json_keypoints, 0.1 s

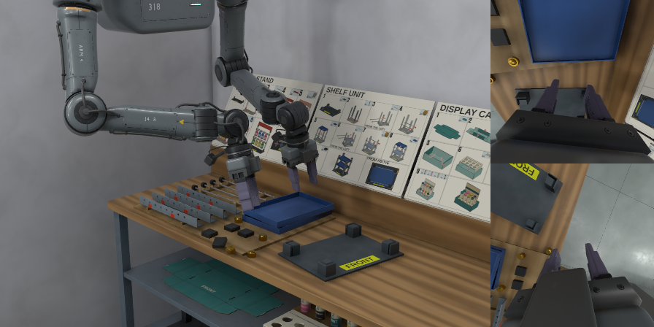R 348 13 183, 31 1 -95, 49 -86 15, 50. L 278 295 156, 6 19 -98, 24 95 19, 50. Base. Camera 1484 -1064 754, -70 65 -28, 68 73 -1
{"right": {"points": [310.3, 12.0, 296.6, 331.0, 43.0, 177.3, 365.0, -17.2, 188.1]}, "left": {"points": [271.3, 272.5, 273.6, 286.4, 328.1, 162.7, 269.4, 261.7, 149.1]}, "base": [0.0, 0.0, 0.000]}

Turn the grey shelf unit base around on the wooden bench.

{"right": {"points": [304.3, -5.9, 264.2, 313.7, 20.0, 142.3, 361.1, -29.6, 155.5]}, "left": {"points": [287.5, 256.6, 235.8, 305.6, 305.1, 122.1, 281.4, 240.2, 112.1]}}
